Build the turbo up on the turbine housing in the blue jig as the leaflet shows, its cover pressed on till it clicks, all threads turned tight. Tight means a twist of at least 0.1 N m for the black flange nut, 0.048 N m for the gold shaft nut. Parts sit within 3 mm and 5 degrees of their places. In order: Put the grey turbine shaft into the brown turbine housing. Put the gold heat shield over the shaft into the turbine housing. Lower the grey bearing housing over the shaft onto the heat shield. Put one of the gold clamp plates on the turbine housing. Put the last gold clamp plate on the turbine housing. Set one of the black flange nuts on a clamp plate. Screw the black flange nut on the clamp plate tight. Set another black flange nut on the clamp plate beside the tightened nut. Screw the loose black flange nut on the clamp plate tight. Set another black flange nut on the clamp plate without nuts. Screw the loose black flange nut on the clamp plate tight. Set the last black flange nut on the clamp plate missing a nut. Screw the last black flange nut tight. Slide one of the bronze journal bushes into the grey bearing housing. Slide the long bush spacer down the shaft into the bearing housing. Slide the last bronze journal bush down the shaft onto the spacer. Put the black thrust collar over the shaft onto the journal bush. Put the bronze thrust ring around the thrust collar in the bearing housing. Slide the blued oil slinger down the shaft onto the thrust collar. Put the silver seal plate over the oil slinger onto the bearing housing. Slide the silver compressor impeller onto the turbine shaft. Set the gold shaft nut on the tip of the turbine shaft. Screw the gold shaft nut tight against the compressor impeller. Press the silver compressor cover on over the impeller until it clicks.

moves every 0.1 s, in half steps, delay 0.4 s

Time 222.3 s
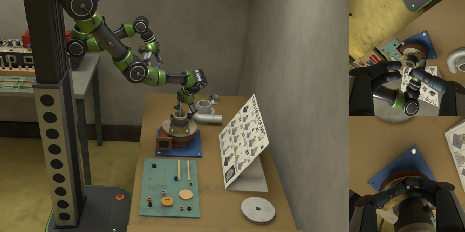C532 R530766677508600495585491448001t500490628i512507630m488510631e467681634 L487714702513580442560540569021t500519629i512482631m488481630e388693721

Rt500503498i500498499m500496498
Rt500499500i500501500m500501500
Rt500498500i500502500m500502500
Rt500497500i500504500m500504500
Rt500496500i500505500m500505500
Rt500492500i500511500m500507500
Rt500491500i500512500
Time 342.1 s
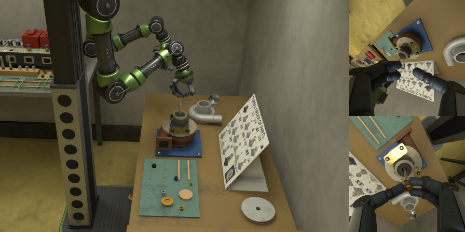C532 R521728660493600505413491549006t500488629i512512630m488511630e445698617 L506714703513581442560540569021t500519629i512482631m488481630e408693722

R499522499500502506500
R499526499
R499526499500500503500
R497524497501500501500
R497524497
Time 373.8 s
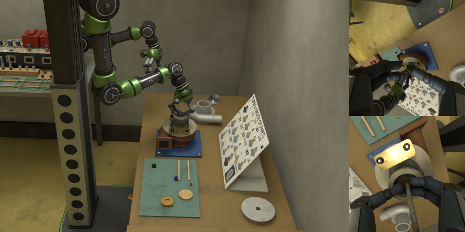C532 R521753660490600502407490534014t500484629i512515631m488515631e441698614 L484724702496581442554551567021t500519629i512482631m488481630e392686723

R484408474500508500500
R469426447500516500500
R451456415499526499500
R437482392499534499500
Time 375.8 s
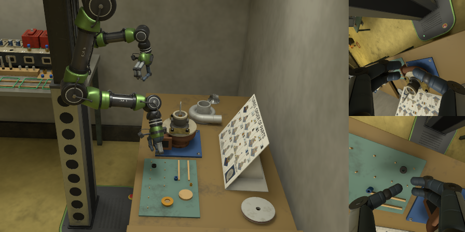C532 R493778611498600504461496592015t500483629i512515631m488516631e409693604 L471729701486581443549556567021t500519629i512482631m488481630e385681725

R500500500
hold
hold
R501500501 L500502500
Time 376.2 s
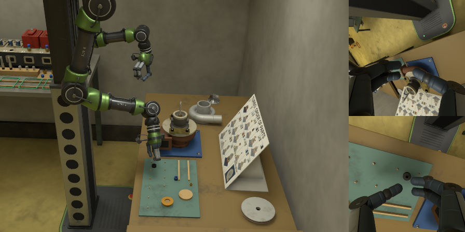C532 R492782609499600503466497594015t500483629i512515631m488516631e409693605 L471729701486581443549556567021t500519629i512482631m488481630e385681725

L501502499
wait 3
R501508499t500496501i500505500m500505500
R501520499t500494501i500507500m500506500
R501536501m500506500
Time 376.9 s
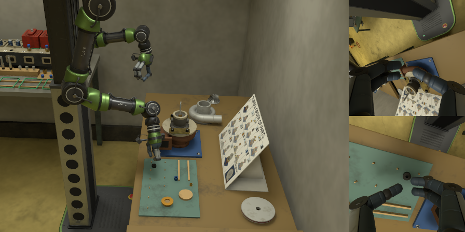C532 R492782609499600503466497594015t500483629i512515631m488516631e410693605 L471729701486581443549556567021t500519629i512482631m488481630e385681725

R501548501
R501550501
R500546500
R500534500
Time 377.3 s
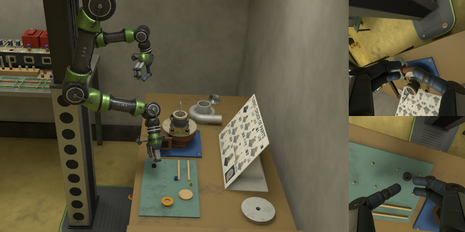C532 R492784609499600503465497594023t500479630i512520631m488520631e410693605 L471729701486581443549556567021t500519629i512482631m488481630e385681725

R497522500
R500512500
R500504500
Rt500499500
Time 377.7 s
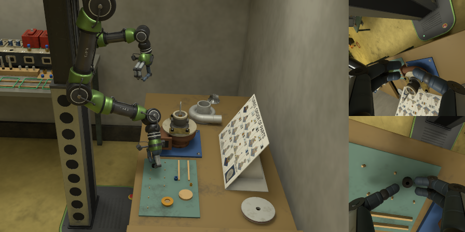C532 R493793609499600503466497594028t500477630i512522631m488522631e414694606 L471729701486581443549556567021t500519629i512482631m488481630e385681725

hold
hold
Rt500505500i500495500m500495500
hold
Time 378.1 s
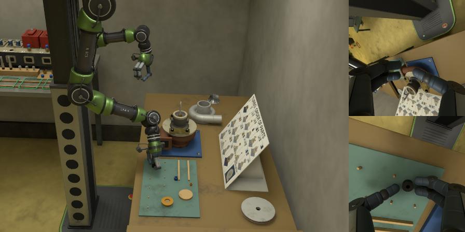C532 R493795609499600503466497594027t500478629i512522631m488522631e415695606 L471729701486581443549556567021t500519629i512482631m488481630e385681725

Ri500495500m500495500
Rt500504501i500495500m500495500
Rt500504501i500495500m500495500
Rt500504501i500495500m500495500
Rt500501499i500499499m500499499
R499500501t500502498i500498498
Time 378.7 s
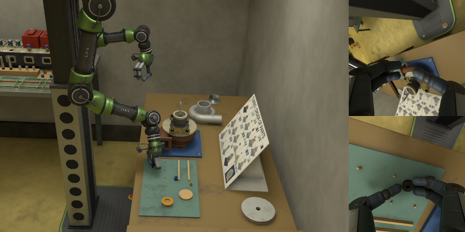C532 R493795609499600503466497594019t500482629i512518631m488518631e415695606 L471729701486581443549556567021t500519629i512482631m488481630e385681725

hold
Rm500499499
hold
hold
R500496500
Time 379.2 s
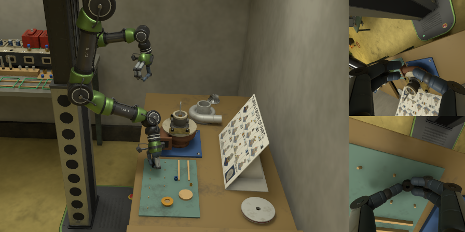C532 R493795609499600503465497594015t500484630i512516631m488515631e415695606 L471729701486581443549556567021t500519629i512482631m488481630e385681725

R500490500
R500474500
R501458504500498500500
R507432513500492500500
R512412522500486500500
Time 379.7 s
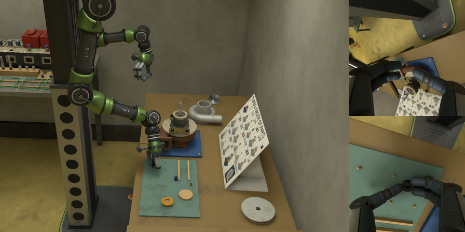C532 R493794610499600503465497594015t500484629i512516631m488515631e415695606 L471729701486581443549556567021t500519629i512482631m488481630e385681725

R520392533500480500500
R523382542500476500500
R527376549501474501500
R528374551501472501500
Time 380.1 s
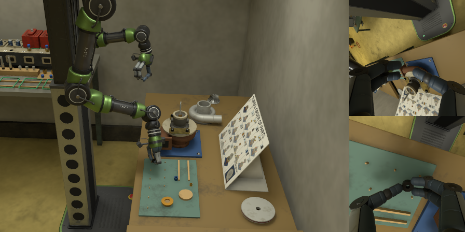C532 R493786611499600503463497593015t500484629i512516631m488515631e412694605 L471729701486581443549556567021t500519629i512482631m488481630e385681725

R529374549501472501500
R529374549500472500500
R529374549500472500500
R528376551500472500500
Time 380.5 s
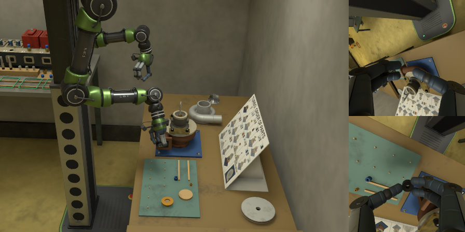C532 R497766618499600503450497587015t500484629i512516631m488515631e410693602 L471729701486581443549556567021t500519629i512482631m488481630e385681725

R529380555501472501500
R533390559501472501500
R543412575501472501500
R552440591500470500500
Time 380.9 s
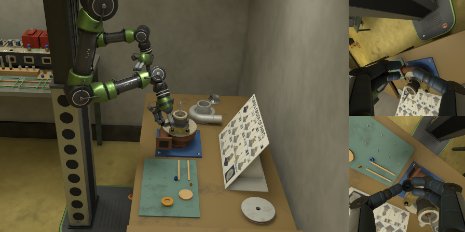C532 R502744626498600503436497577015t500484629i512516631m488515631e414694601 L471729701486581443549556567021t500519629i512482631m488481630e385681725

R559468604500472500500
R561488610500472500500
R555502597501478501500
R542510578501482501500
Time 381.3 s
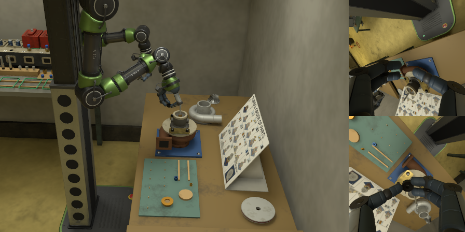C532 R509726637497600503424496565015t500484629i512516631m488515631e425697604 L471729701486581443549556567021t500519629i512482631m488481630e385681725

R525514548
R512514524501494499500
R503510506
hold
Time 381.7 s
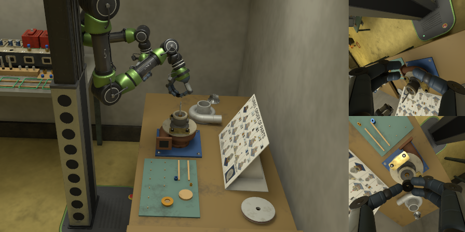C532 R519724655496600502415496553015t500484629i512516631m488515631e441698614 L471729701486581443549556567021t500519629i512482631m488481630e385681725

hold
hold
hold
R499504499
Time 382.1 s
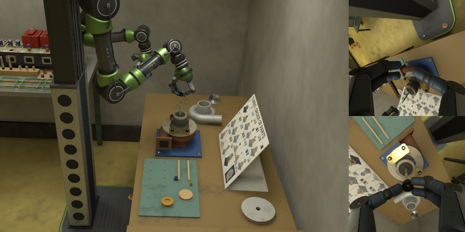C532 R522726660497600502413496549015t500484629i512516631m488515631e445698617 L471729701486581443549556567021t500519629i512482631m488481630e385681725

R499510499
R497520497
R497526497
R497530497499500499500
R499530499
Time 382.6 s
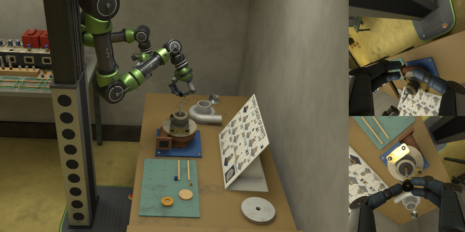C532 R522726660497600502413496549015t500484629i512516631m488515631e444698617 L471729701486581443549556567021t500519629i512482631m488481630e385681725

R499528499
R499526499
R500526500
R499530499
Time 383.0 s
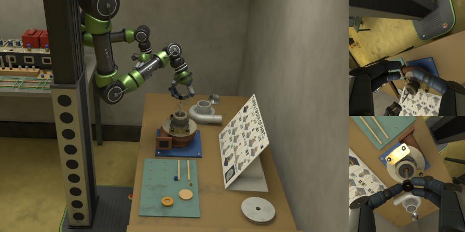C532 R521731659497600502413497549015t500484629i512516631m488515631e443698616 L471729701486581443549556567021t500519629i512482631m488481630e385681725

R499540499
R499550499
R499560499
R499564499
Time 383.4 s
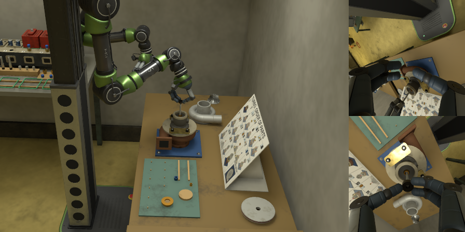C532 R522736659497600501413497549015t500484629i512516631m488515631e442698615 L471729701486581443549556567021t500519629i512482631m488481630e385681725

R500558500
R500546500
R500530500
R499518499
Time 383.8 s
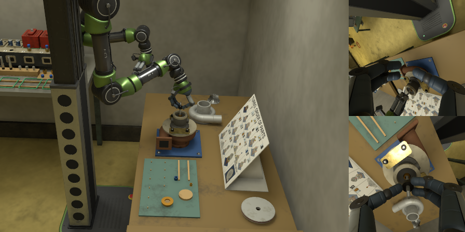C532 R522745660497600501413497549015t500484629i512516631m488516631e441698614 L471729701486581443549556567021t500519629i512482631m488481630e385681725

hold
hold
hold
Rt500501500i500499500m500499500
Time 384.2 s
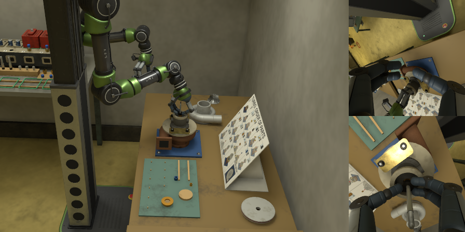C532 R522753660497600501413497549015t500484629i512516631m488516631e441698614 L471729701486581443549556567021t500519629i512482631m488481630e385681725

Rt500501500i500499500m500499500
Rt500498500i500502500m500502500
Rt500498500i500503500m500503500
hold
